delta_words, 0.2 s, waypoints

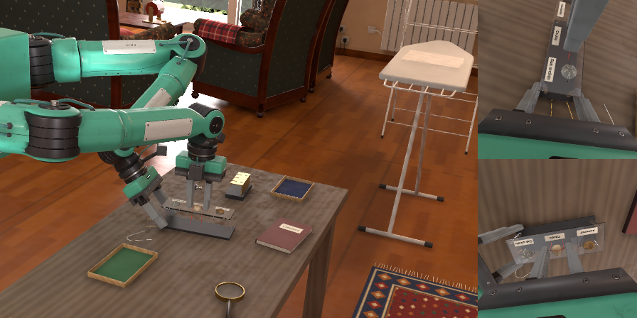R -43 672 1393, 0 100 0, 97 0 -23, 29. L -120 726 1417, 62 77 -14, -23 0 -97, 59. Camera 742, 3 37 93, 100 -8 0

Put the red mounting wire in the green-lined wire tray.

R down 1 near 1 tipaway 0 close 3 L right 0 tipaway 0 close 6
